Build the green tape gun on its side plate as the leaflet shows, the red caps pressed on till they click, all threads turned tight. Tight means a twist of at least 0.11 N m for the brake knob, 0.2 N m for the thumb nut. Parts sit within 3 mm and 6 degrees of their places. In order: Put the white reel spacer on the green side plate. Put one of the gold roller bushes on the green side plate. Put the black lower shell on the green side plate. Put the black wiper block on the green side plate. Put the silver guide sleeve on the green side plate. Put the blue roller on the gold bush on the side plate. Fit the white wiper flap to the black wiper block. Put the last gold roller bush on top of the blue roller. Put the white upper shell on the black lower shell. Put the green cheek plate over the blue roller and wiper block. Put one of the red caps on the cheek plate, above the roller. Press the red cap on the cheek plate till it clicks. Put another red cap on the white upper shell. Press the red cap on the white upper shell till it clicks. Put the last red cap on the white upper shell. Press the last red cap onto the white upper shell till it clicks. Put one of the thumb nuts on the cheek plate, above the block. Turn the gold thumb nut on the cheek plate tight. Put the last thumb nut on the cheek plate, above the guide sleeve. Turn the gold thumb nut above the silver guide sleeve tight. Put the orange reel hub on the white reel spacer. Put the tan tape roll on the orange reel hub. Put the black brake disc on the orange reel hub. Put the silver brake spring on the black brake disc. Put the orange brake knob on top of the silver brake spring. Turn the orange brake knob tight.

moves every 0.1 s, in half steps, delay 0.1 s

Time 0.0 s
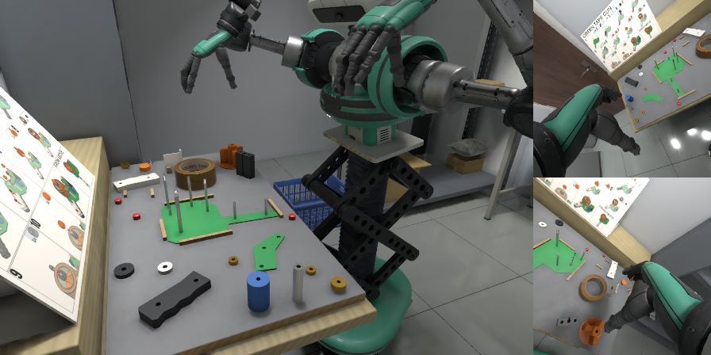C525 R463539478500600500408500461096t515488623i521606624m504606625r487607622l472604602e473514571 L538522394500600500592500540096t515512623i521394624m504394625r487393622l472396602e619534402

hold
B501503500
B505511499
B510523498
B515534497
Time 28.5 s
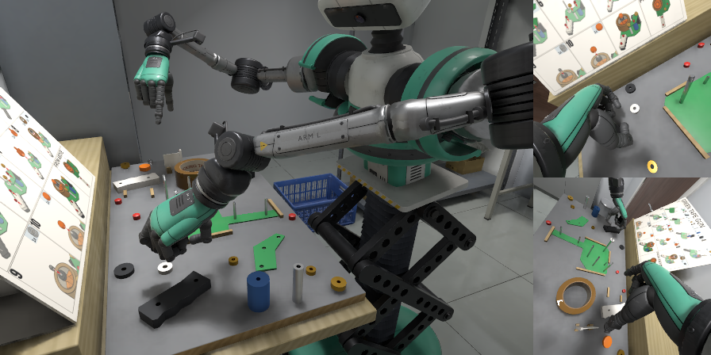C525 R434552467500600499499499400072t515488623i516606624m506544575r490540566l479539560e483544544 L455589375493596526596499528019t517477606i517430608m506456575r490460567l479461560e553514335

L475550514
L492528503502500502500
R502498500 L498508500
hold
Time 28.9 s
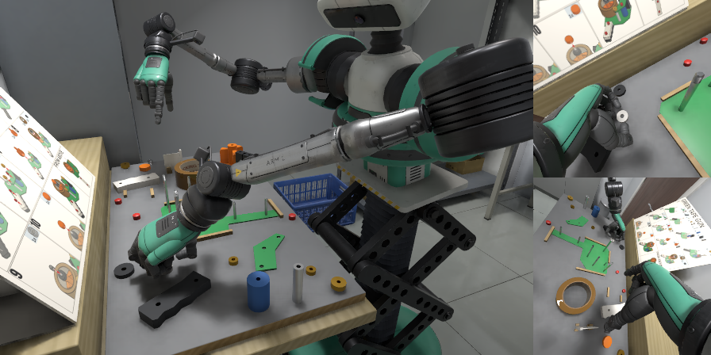C525 R434552466500600499499499400072t515488623i516606624m506544575r490540566l479539560e483544544 L451597377492596528596500527019t517477606i517430608m506456575r490460567l479461560e548516337

hold
hold
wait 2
L500498498
hold
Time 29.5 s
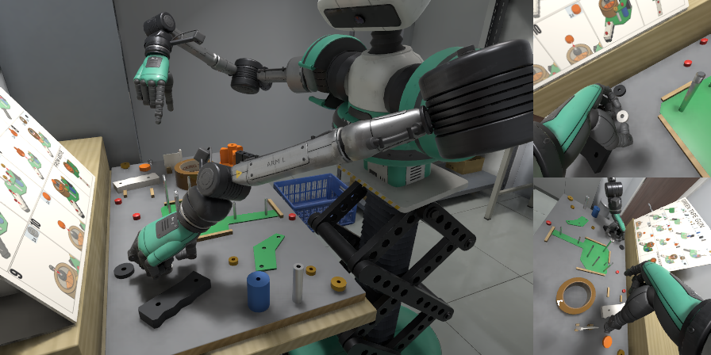C525 R434552467500600499499499400072t515488623i516606624m506544575r490540566l479539560e483544544 L450597377492596528596500527019t517477606i517430608m506456575r490460567l479461560e548516337

hold
hold
L498508498498500502500
L496518496
L498520496
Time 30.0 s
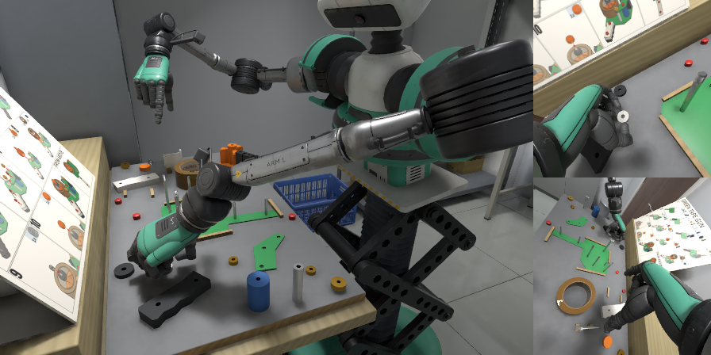C525 R434552467500600499499499400072t515488623i516606624m506544575r490540566l479539560e482544544 L450598377491596527596501527019t517477606i517430608m506456575r490460567l479461560e548517337

L498516498
L500510500
hold
hold
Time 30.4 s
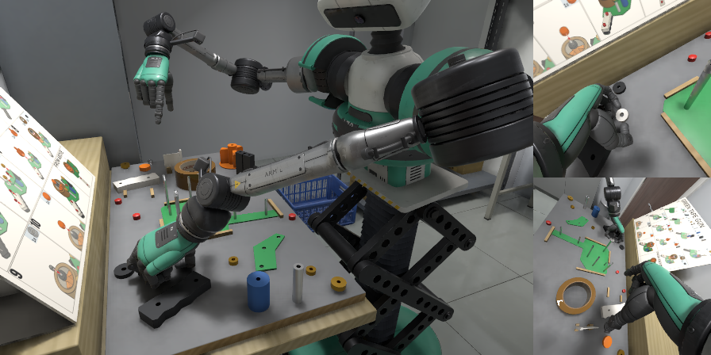C525 R434552467500600499499499400072t515488623i516606624m506544575r490540566l479539560e482544544 L450601376491596527596501527019t517477606i517430608m506456575r490460567l479461560e546518337

Lt500497500i500503500
Lt501495500i501505500
Li501505500
Li501505500
Li500504500
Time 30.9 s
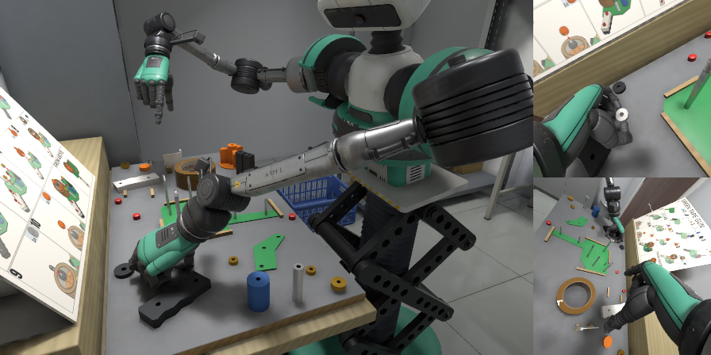C525 R434552467500600499499499400072t515488623i516606624m506544575r490540566l479539560e483544544 L450601376491596527596501527013t517473606i518433608m506456575r490460567l479461560e547519337

Lt500499500
Lt500501500i500502499m500500499r500500499l500500499
Lt500498499i501504498m500500497r500500497l500500498
L500496500t500496498i501505497l501500497
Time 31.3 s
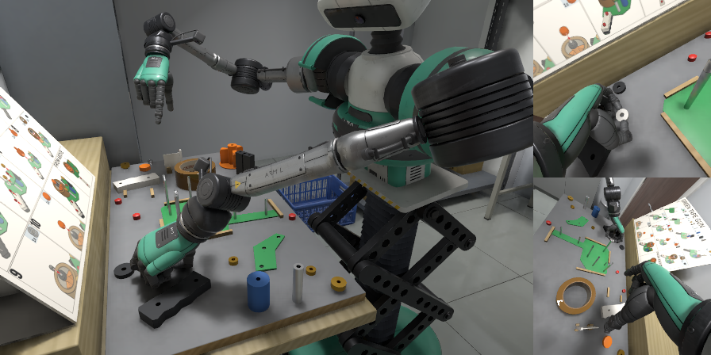C525 R434552467500600499499499400072t515488623i516606624m506544575r490540566l479539560e482544544 L450601376491596527596501527011t517472606i518436608m506456574r491460566l479461560e547519337

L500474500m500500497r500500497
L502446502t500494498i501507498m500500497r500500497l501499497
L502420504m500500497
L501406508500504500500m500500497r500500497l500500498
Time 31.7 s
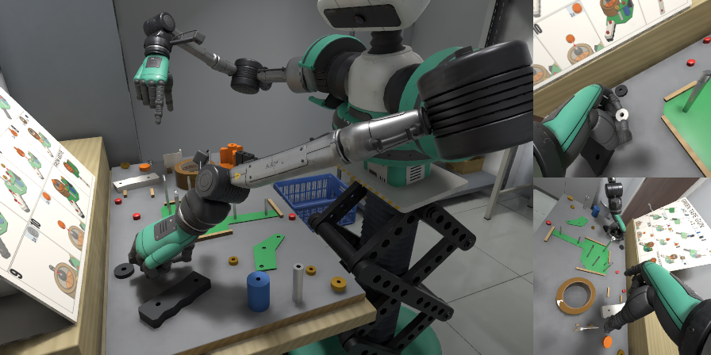C525 R434552466500600499499499400072t515488623i516606624m506544575r490540566l479539560e483544544 L450596376491596527596501527010t518471606i518436608m506456570r491460563l479461557e548516337

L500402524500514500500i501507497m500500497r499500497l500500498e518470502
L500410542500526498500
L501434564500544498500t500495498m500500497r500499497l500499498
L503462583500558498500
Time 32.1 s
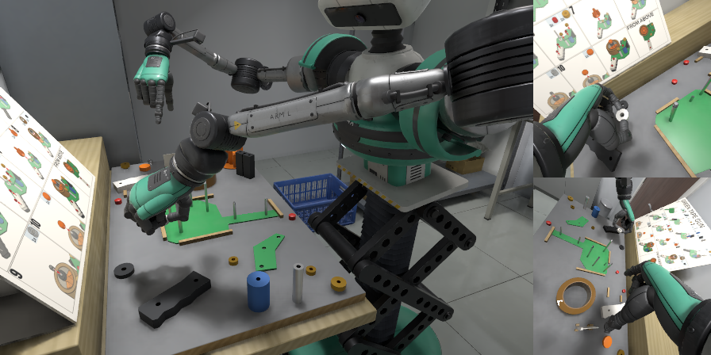C525 R434552467500600499499499400072t515488623i516606624m506544575r490540566l479539560e483544544 L450574383495596528599501514005t518468605i518441606m506456567r490460559l479460554e551509338

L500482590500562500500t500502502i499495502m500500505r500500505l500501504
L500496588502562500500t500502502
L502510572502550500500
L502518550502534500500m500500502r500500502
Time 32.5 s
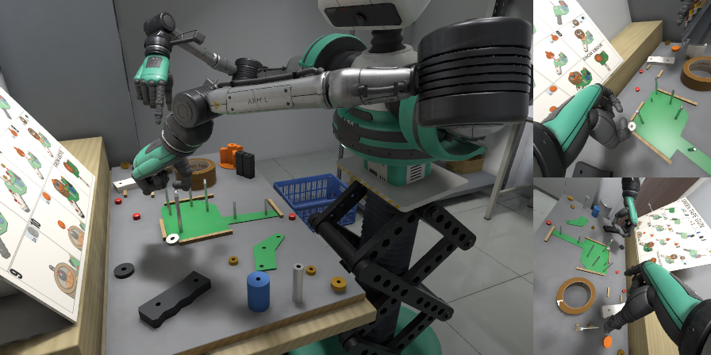C525 R434552467500600499499499400072t515488623i516606624m506544575r490540566l479539560e483544544 L451571400507596527597500474005t518468606i518439607m506457569r490460562l478461556e544512340

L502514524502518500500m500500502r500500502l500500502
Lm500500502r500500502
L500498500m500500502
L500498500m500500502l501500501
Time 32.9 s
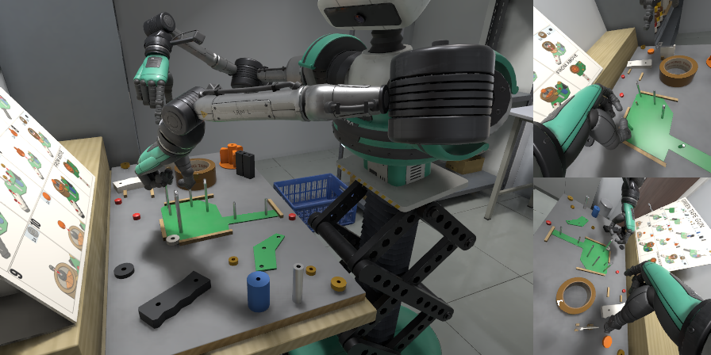C525 R434552467500600499499499400072t515488623i516606624m506544575r490540566l479539560e483544544 L451574406512596526591500459007t518469607i518437608m506457572r490460565l478461559e540516342

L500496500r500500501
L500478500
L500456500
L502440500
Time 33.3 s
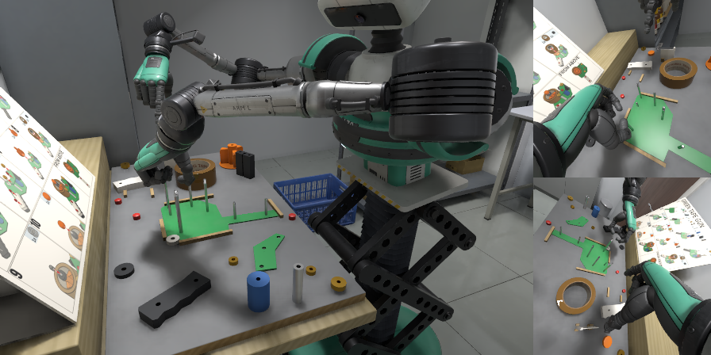C525 R434552467500600499499499400072t515488623i516606624m506544575r490540566l479539560e483544544 L451570407512596526591500459007t518469607i518437608m506457574r490460566l479461560e540516342

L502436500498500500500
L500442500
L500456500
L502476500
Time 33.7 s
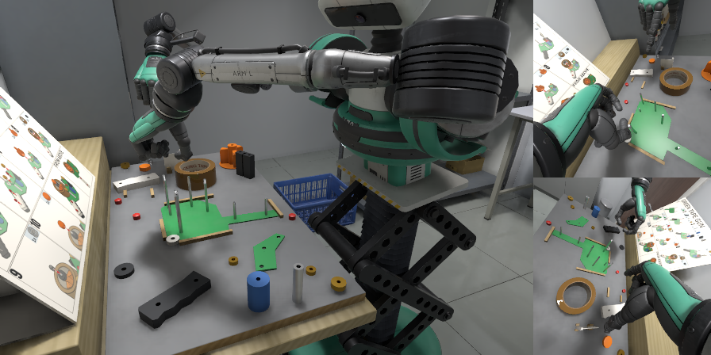C525 R434552467500600499499499400072t515488623i516606624m506544575r490540566l479539560e483544544 L451558406511596526591500459007t518469607i518437608m506457574r490460566l479461560e541511343

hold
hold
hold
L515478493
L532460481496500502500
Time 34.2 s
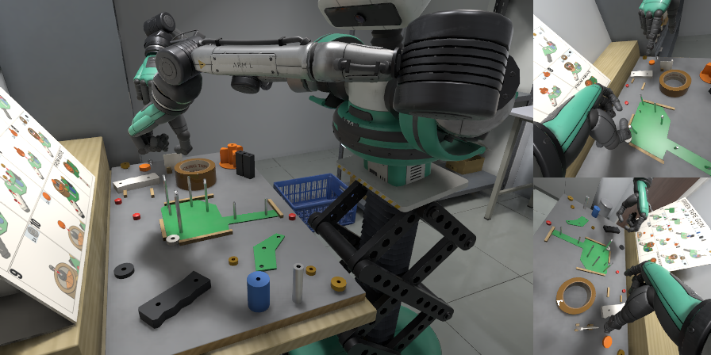C525 R434552467500600499499499400072t515488623i516606624m506544575r490540566l479539560e483544544 L452556406512596526591500459007t518469607i518437608m506457574r490460566l479461560e542510343

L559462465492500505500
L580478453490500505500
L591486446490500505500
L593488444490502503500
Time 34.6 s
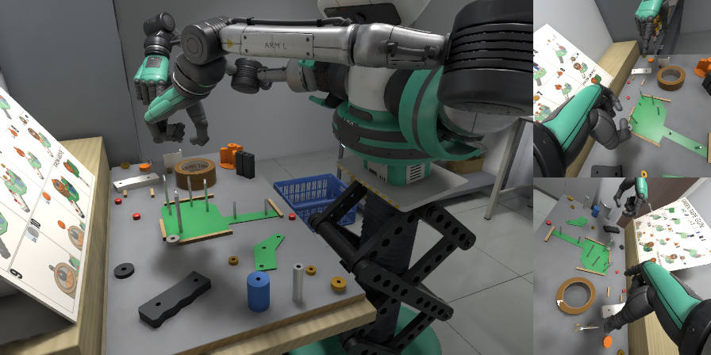C525 R434552467500600499499499400072t515488623i516606624m506544575r490540566l479539560e483544544 L463549400509597521591501459007t518469607i518437608m506457574r490460566l479461560e554507337

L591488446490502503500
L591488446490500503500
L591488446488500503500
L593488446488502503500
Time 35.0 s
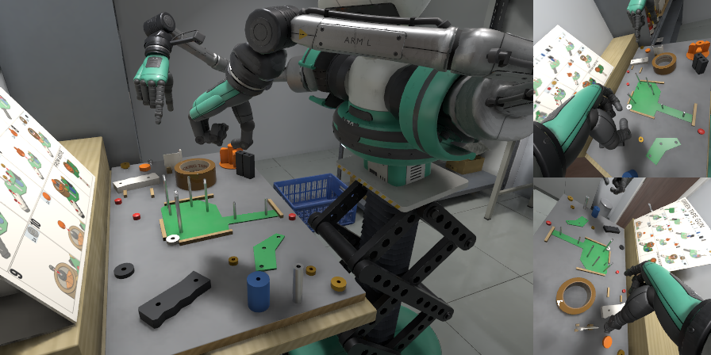C525 R434552467500600499499499400072t515488623i516606624m506544575r490540566l479539560e483544544 L484547386504599513591502460007t518469607i518437608m506457574r490460566l479461560e580513329

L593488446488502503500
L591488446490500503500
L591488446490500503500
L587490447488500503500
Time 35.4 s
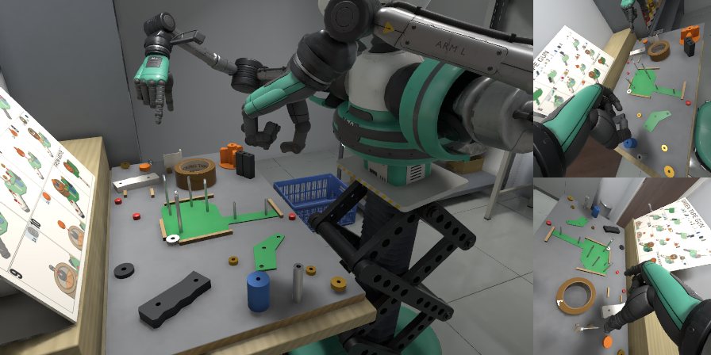C525 R434552467500600499499499400072t515488623i516606624m506544575r490540566l479539560e483544544 L504544375500600505591502459007t518469607i518437608m506457574r490460566l479461560e599528329

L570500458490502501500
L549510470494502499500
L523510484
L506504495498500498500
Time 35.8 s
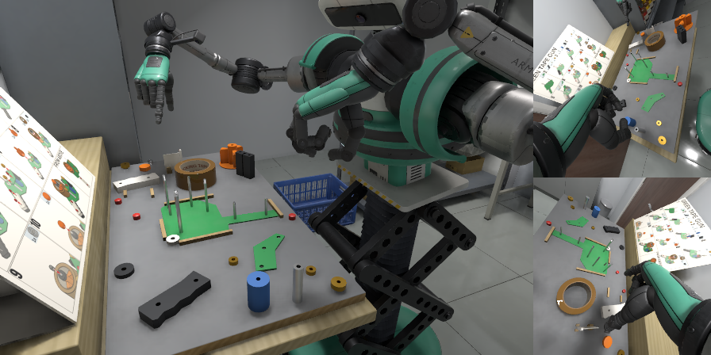C525 R434552467500600499499499400072t515488623i516606624m506544575r490540566l479539560e483544544 L517545367498600500591502459007t518469607i518437608m506457574r490460566l479461560e607538331

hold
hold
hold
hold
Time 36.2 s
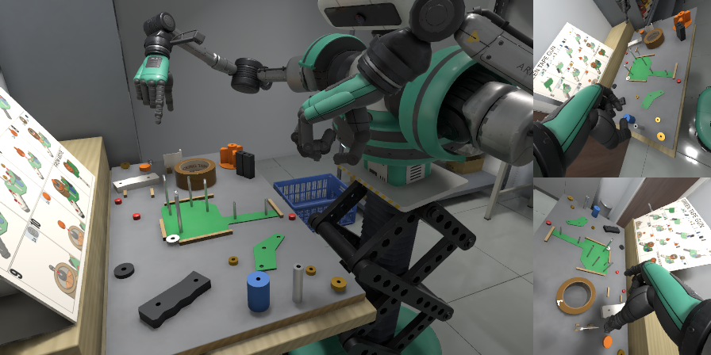C525 R434552467500600499499499400072t515488623i516606624m506544575r490540566l479539560e483544544 L517545366499600499591501459007t518469607i518437608m506457574r490460566l479461560e608538331

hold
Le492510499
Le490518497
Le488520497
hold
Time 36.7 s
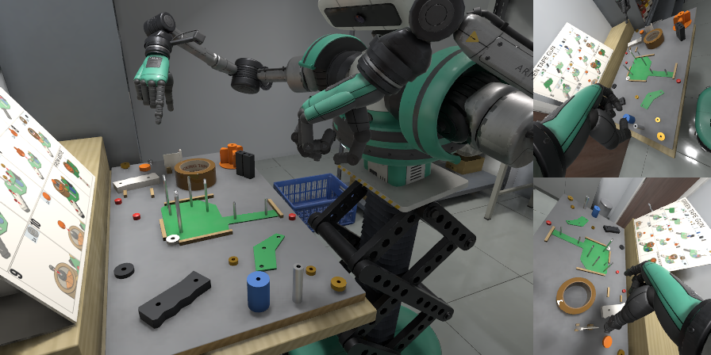C525 R434552467500600499499499400072t515488623i516606624m506544575r490540566l479539560e483544544 L517545366499600500591501459007t518469607i518437608m506457574r490460566l479461560e607540331

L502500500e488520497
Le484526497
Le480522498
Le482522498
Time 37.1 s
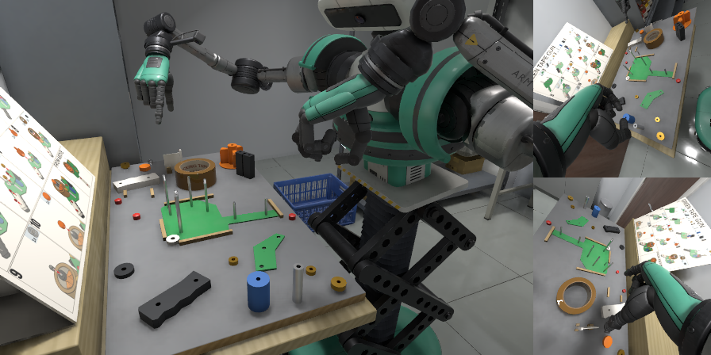C525 R434552467500600499499499400072t515488623i516606624m506544575r490540566l479539560e483544544 L518545366499600500591501459007t518469607i518437608m506457574r490460566l479461560e604545330

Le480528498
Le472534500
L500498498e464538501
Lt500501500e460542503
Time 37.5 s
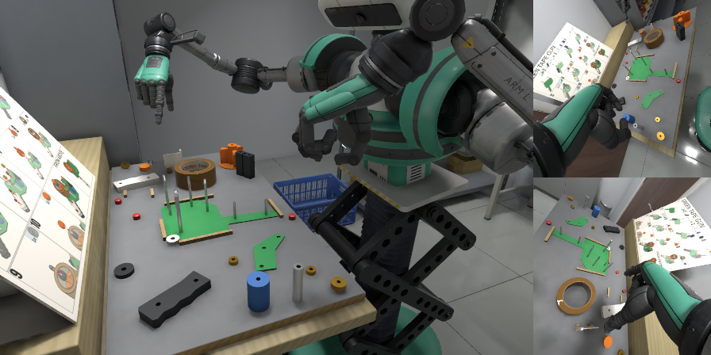C525 R434552467500600499499499400072t515488623i516606624m506544575r490540566l479539560e483544544 L518545366499600500591501459007t518469607i518437608m506457574r490460566l479461560e599550330

L492508505500496500500t499506500i499494500e470528501
L475518512502488500500t499510499i499489500e488502499
L454530520504480498500t497515501i498485500e501472492
L435540531508472499500t498511501e497456488
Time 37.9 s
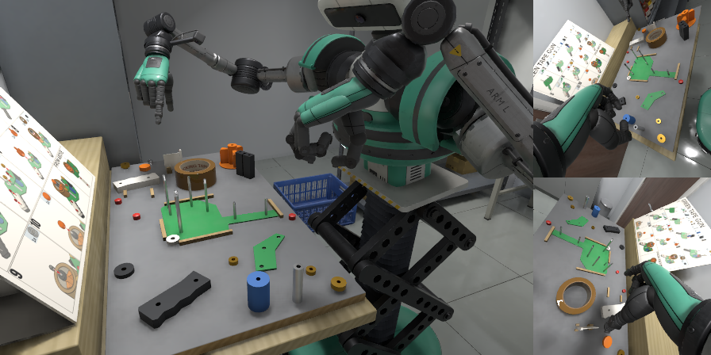C525 R434552467500600499499499400072t515488623i516606624m506544575r490540566l479539560e483544544 L515547367499600500593501462014t517474606i517432608m506457574r490460566l479461560e593556330

L425552536510466499500t499507501e462486493
L417556537510464499500e428526500
L412556539512462501500e411548510
L412556541512462501500
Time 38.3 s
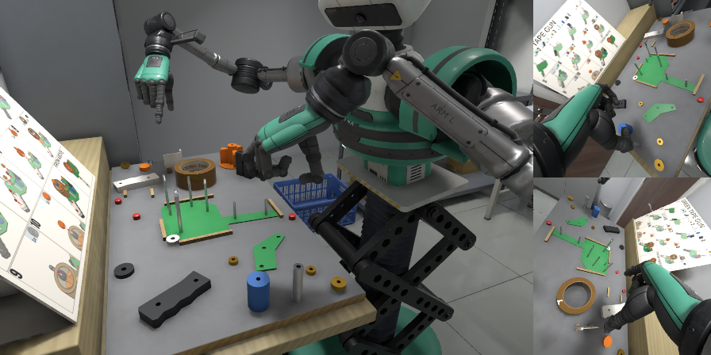C525 R434552467500600499499499400072t515488623i516606624m506544575r490540566l479539560e483544544 L500558374501600506599500484031t515485607i516421608m506457574r490460566l479461560e585553329

L414558541510462503500
L414558541510462503500
L414558541512462503500
L414558539512462505500
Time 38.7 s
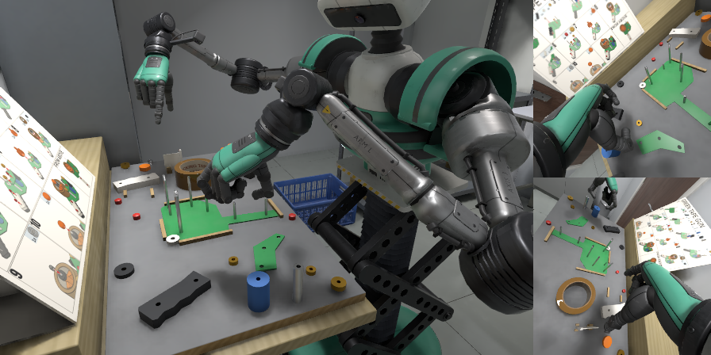C525 R434552467500600499499499400072t515488623i516606624m506544575r490540566l479539560e483544544 L481570383498599514599500512031t515485607i516421608m506457574r490460566l479461560e567564334

L414558539510462505500
L416560539510460505500
L416560541509462507500
L418560539509462507500
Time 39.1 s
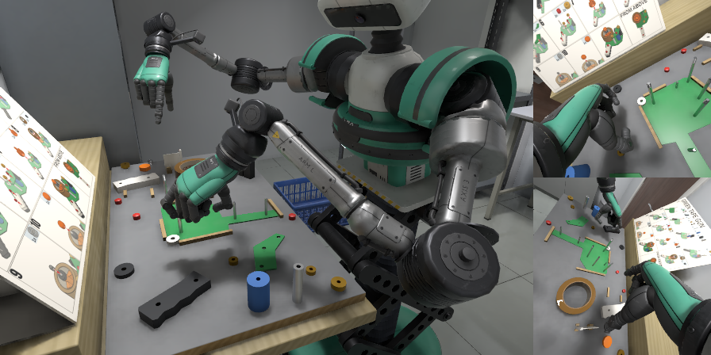C525 R434552467500600499499499400072t515488623i516606624m506544575r490540566l479539560e483544544 L460584393490597521591500542031t515485607i516421608m506457574r490460566l479461560e549574348

L435558531507470507500
L460558519504482504500
L483544509502490502500
L496520502
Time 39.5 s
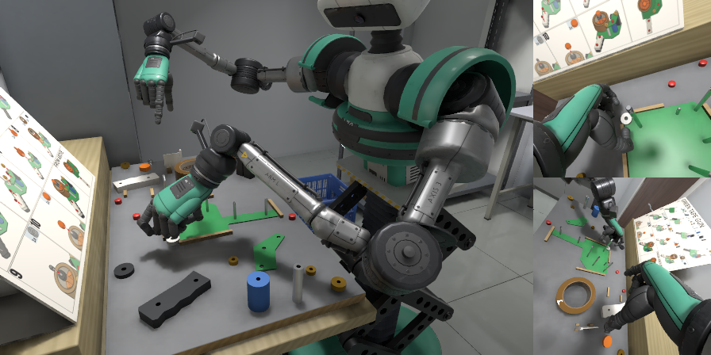C525 R434552467500600499499499400072t515488623i516606624m506544575r490540566l479539560e483544544 L449595399484596523583501556031t515485607i516421608m506457574r490460566l479461560e544578355

hold
hold
L503510494500500502500t501497499i501504499
L505520492t501491499i501509500
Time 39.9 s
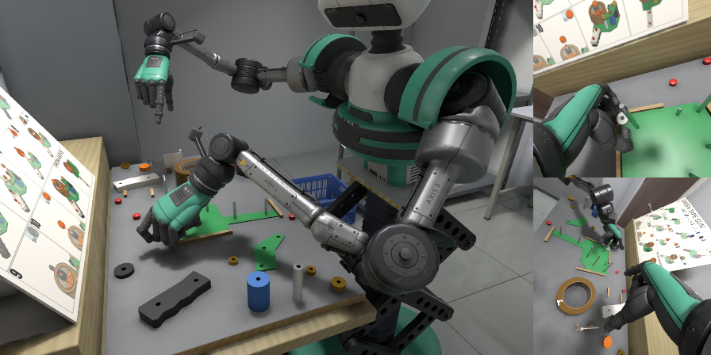C525 R434552467500600499499499400072t515488623i516606624m506544575r490540566l479539560e483544544 L448597399483596523581501558031t515485607i516421608m506457574r490460566l479461560e544580356

L504522494500500502500t502489499i502512500
L502518498t501489499i501512500
L502510498t501492500i501505500
L500506498i500505500
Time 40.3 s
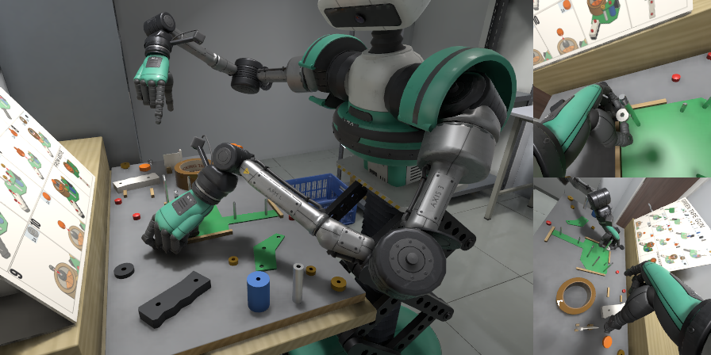C525 R434552467500600499499499400072t515488623i516606624m506544575r490540566l479539560e483544544 L449601398482596523581502558015t517475606i517433608m506457574r490460566l479461560e547581355

hold
Lt498507500i500504499
Lt499504499i501505497m500500498r500499498l500500498
Lt499501499i501506497m500500497r500500497
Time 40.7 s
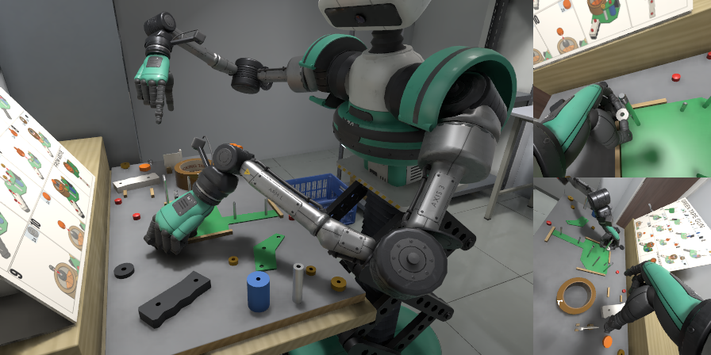C525 R434552467500600499499499400072t515488623i516606624m506544575r490540566l479539560e483544544 L449601398481596523581502558011t518472606i517436608m506457574r490460566l479461560e547581355

Lm500500497l501500497
L502498500t500496500i501505499m500500497r500500497
L502474500i501506499m500500497r500500497l501499497e492488495
L500444502t499496499i501507498m500500497r500500497e482478494
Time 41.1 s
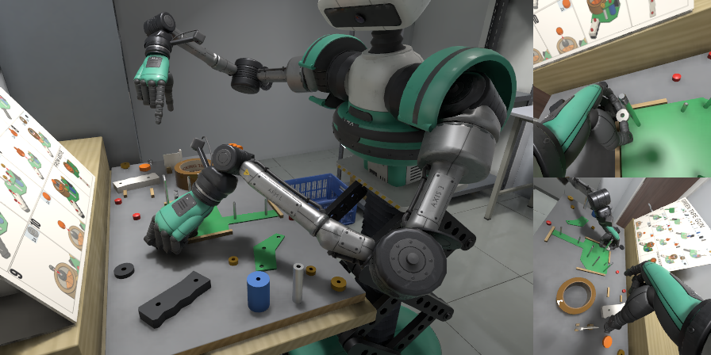C525 R434552467500600499499499400072t515488623i516606624m506544575r490540566l479539560e483544544 L449601398482596523581502558011t518473605i518438607m506457570r490460563l479461557e547581355

L500414502500502500500t499498499i501506498m500500497r500500497l500500498e472470496
L502402502500508500500t499500499i501504498m500500497r500500497l500500498e468466495
L501402506500524500500m500499498r500499498l500499498
L501414512500542500500l500499499
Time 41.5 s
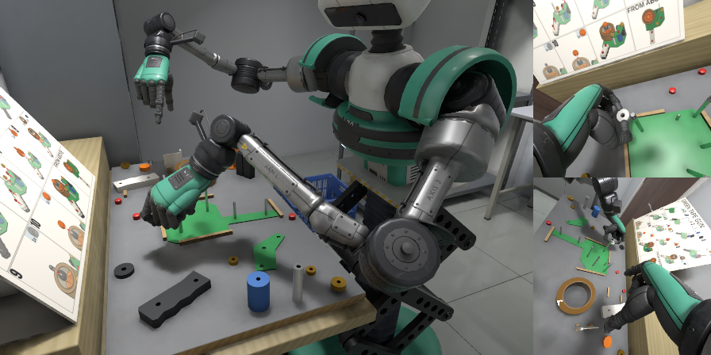C525 R434552467500600499499499400072t515488623i516606624m506544575r490540566l479539560e483544544 L449583398482596523584502555011t518473606i518438608m506457566r491460559l479460554e540573353

L503438514500556498500m500499500r499498500
L503464514500564498500t500498499i500505498
L503482516500568500500m500500499r499499499
L501494516500568500500t500497499i501506498m500500498r500499498l500499499
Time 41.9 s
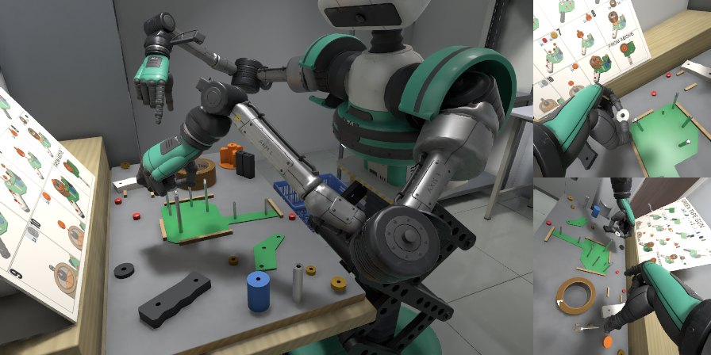C525 R434552467500600499499499400072t515488623i516606624m506544575r490540566l479539560e483544544 L450572401493596527598501521012t518473606i518438608m506456566r490459559l479459553e539569351

L501500516500568500500t500496499
L503502516502566500500t500496498i501507497m500499498r500499498l500499498
L503508516502558500500
L503516512500546500500t499498498
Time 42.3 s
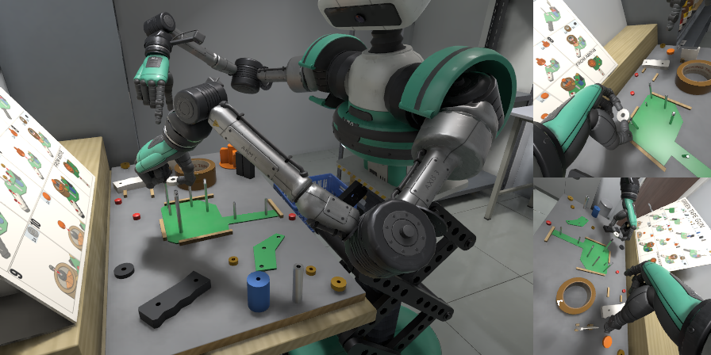C525 R434552467500600499499499400072t515488623i516606624m506544575r490540566l479539560e483544544 L451572405509596527594500466011t518472607i518437609m506455563r490457557l478458551e536567353

L501514506500528500500t499499498i501507497
hold
L500500500t499500499i501505498
Lt499500499i501504498m500501501r500500501l501501501
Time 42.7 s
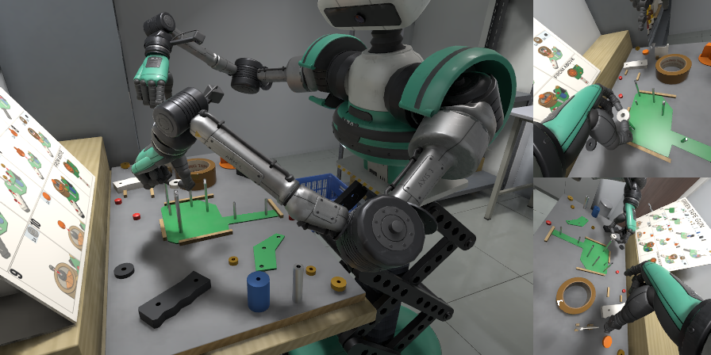C525 R434552467500600499499499400072t515488623i516606624m506544575r490540566l479539560e483544544 L451574406514596525587500450011t518473606i518438609m506455563r490457556l478458551e534567354

Lm500501503r500501502l501501502
L498506500498500504500r500501503
L496512498496500506500m500500503l500500502
L498514498l500500501
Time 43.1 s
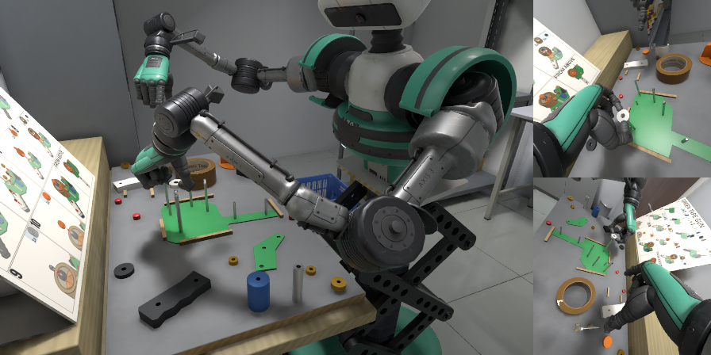C525 R434552467500600499499499400072t515488623i516606624m506544575r490540566l479539560e483544544 L451574406513596524587501451012t518474606i518438608m506456565r490458558l479459553e535567354

L500514500
L500518500
L500524500
L500538500
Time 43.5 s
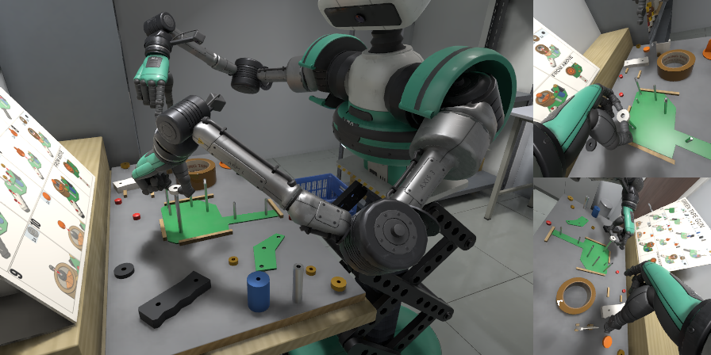C525 R434552467500600499499499400072t515488623i516606624m506544575r490540566l479539560e483544544 L450578406511597523587501451012t518474606i518438608m506456567r490458559l478459554e536569354

L500548500
L502552500
L500550500
L500552500
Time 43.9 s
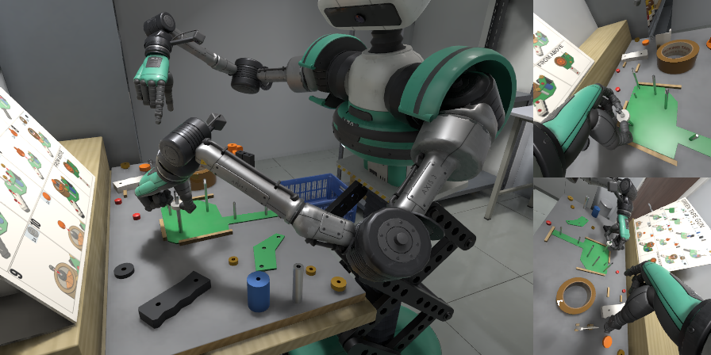C525 R434552467500600499499499400072t515488623i516606624m506544575r490540566l479539560e483544544 L450589406512597523587501451012t518474606i518438608m506456567r490458559l478459554e539573355

L500550500
L500538500
L502526500
hold
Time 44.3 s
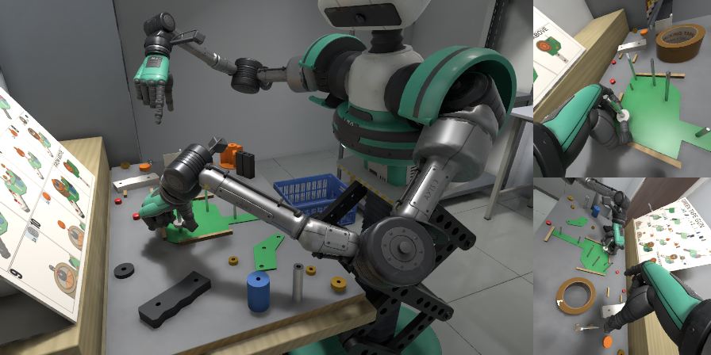C525 R434552467500600499499499400072t515488623i516606624m506544575r490540566l479539560e483544544 L450598406512597523587501451012t518474606i518438608m506456567r490458559l478459554e541576355

hold
L500500500
hold
hold
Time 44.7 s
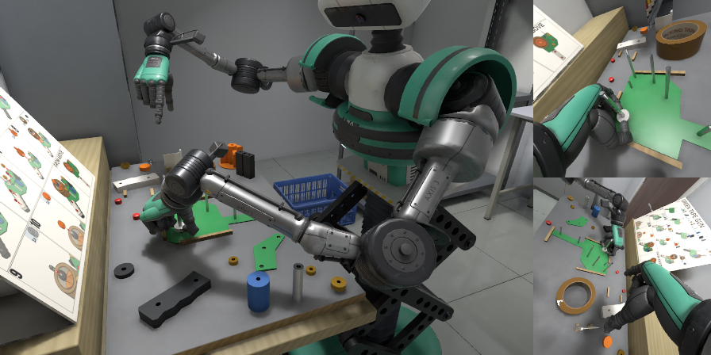C525 R434552467500600499499499400072t515488623i516606624m506544575r490540566l479539560e483544544 L450599406511597523587501451012t518474606i518438608m506456567r490458559l478459554e541577355

hold
L500498500t500499500i500502499
L500496500t501500500i500501500
L500494500t500501500i500499500
L500490500t499502500i500498500
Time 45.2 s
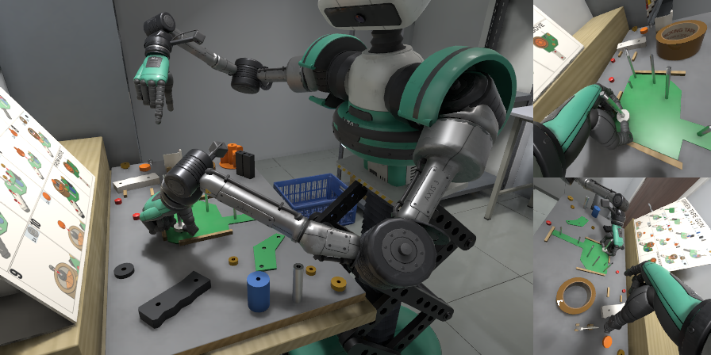C525 R434552467500600499499499400072t515488623i516606624m506544575r490540566l479539560e483544544 L450599406511597523587501451013t518474606i518438608m506456567r490458559l478459554e541576355

L502474500t499503500i500497499
L502454500t499503500i500497500
L500438500t499504500i499492500m500501503r500500502l500500502
L500432502t500502500i499493500m500501505r500500503l500500503
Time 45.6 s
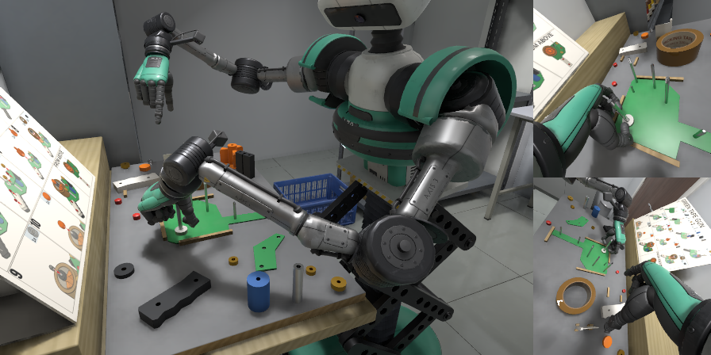C525 R434552467500600499499499400072t515488623i516606624m506544575r490540566l479539560e483544544 L450592406511597523587501451017t517477606i518435608m506456567r490458559l478459554e540575355

L502438502t500499500m500500505r500500503
L502454500t500499500m500500504
L500476500t500499500r500500502l500500502
Lm500500502r500500502
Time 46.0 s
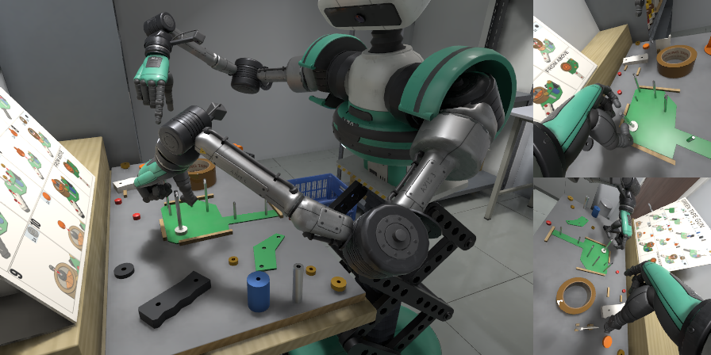C525 R434552467500600499499499400072t515488623i516606624m506544575r490540566l479539560e483544544 L450580406511597523587502451020t517478606i517428608m506456573r490458563l478459557e536570354

hold
Lr500500502l500501501
L502496498t499503500i499497500r500501501
L506472495500502500500r500501501e497484490
L515446489498506502500r500501501l501501501
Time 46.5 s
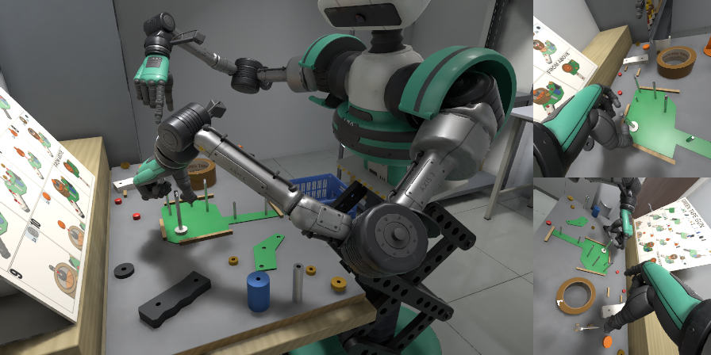C525 R434552467500600499499499400072t515488623i516606624m506544575r490540566l479539560e483544544 L451579406512597523587501451023t516479606i516427608m506456574r490459565l478460559e536570354

L537444471496516502500
L560458453496526502500
L573478440494530503500
L580494437494532503500
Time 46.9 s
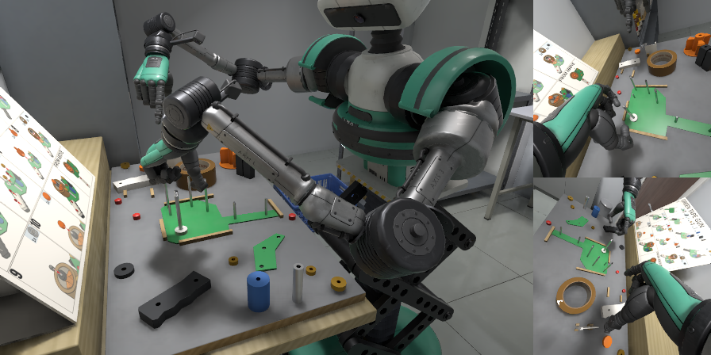C525 R434552467500600499499499400072t515488623i516606624m506544575r490540566l479539560e483544544 L462569397512598517578501437025t516481606i516425608m506456574r490460566l479461560e541565347

L580512437494534503500
L573530440494532503500
L560556451496526502500
L543578466498520500500
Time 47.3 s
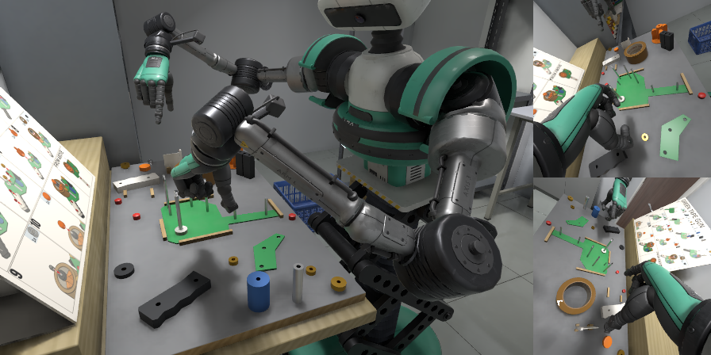C525 R434552467500600499499499400072t515488623i516606624m506544575r490540566l479539560e483544544 L476573385512599511564501423025t516481606i516425608m506456574r490460566l479461560e551567341

L524592482
L509592493500504500500
L502578498
L500556498
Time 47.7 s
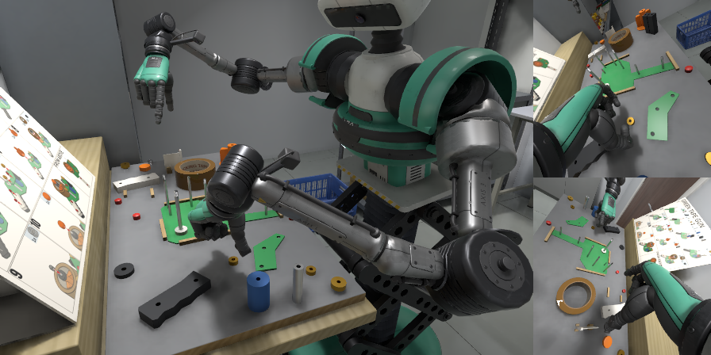C525 R434552467500600499499499400072t515488623i516606624m506544575r490540566l479539560e483544544 L480592382512599510558501419025t516481606i516425608m506456574r490460566l479461560e562573340

L500528500
L500508500
hold
hold
L502510500498500500500t501495500i501506500
